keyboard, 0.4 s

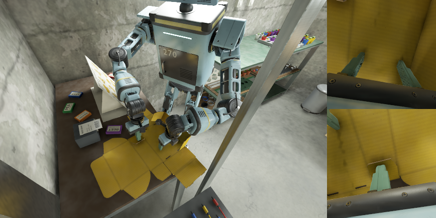R -126 684 483, -3 99 -14, -79 -11 -61, 0. L 32 702 459, -13 98 17, 80 0 60, 78. Base. Camera 719, 1 69 72, 100 -2 0

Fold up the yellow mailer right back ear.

R> d57 r13 w26 k2 q1 l5 z26 L> r30 s17 k2 q3 x8
